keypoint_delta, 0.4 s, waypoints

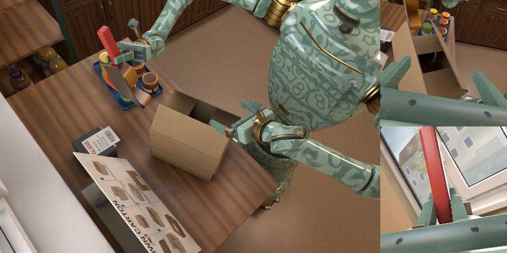R -168 694 638, -51 -40 -77, -86 30 41, 22. L 184 723 479, -51 54 68, 80 -1 60, 110. Base. Camera 1054, 8 86 51, 100 -9 0

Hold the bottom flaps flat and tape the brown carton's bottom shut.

R513515492480508509518495491 L506517523470528478505530440
